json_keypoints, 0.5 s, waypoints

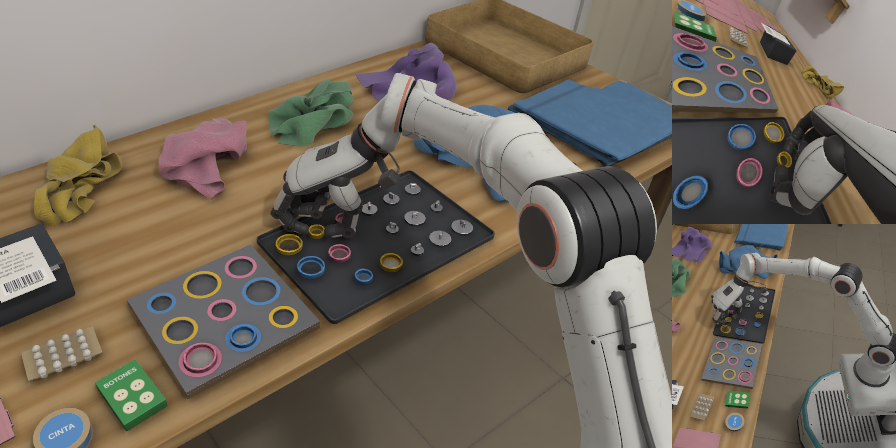R 715 -227 781, 0 1 -100, 83 55 1, 12, tips 25 42 154, 25 89 156, 9 61 101, -14 57 90, -30 56 81. Camera 138 383 1529, 50 -57 -65, -74 -67 2
{"arm": {"points": [714.8, -227.8, 901.2, 702.1, -235.3, 781.0, 728.5, -218.0, 781.3], "thumb": [24.5, 42.0, 153.5], "index": [24.9, 88.9, 155.5], "middle": [9.0, 60.8, 101.0], "ring": [-14.0, 56.8, 89.9], "little": [-29.8, 55.6, 80.8]}}

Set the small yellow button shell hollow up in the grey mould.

{"arm": {"points": [702.8, -206.9, 945.9, 695.0, -211.4, 825.8, 711.7, -200.4, 825.9], "thumb": [24.6, 45.5, 153.0], "index": [25.3, 84.2, 154.9], "middle": [9.0, 61.0, 92.3], "ring": [-13.8, 58.2, 82.0], "little": [-29.8, 57.8, 74.3]}}
